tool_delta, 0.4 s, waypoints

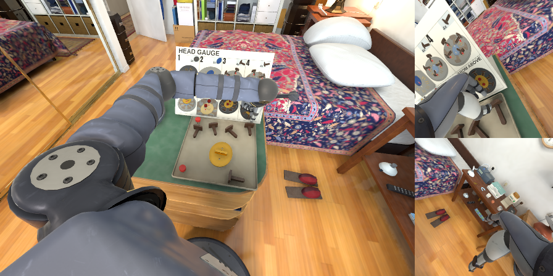R 476 258 163, 0 100 0, 97 0 23, 96, tips 15 -12 123, 21 106 124, 4 106 125, -13 107 122, -28 104 102. L 192 478 521, -1 100 0, -5 -1 -100, 10, tips 15 -29 125, 16 -65 126, 6 -43 74, -10 -40 66, -21 -39 60. Base. Camera 551, 0 77 64, 100 0 0

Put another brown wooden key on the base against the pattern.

R500499500 L500499540500501501499t500500500i500500500m500500500r500500500l500500500 B500500500
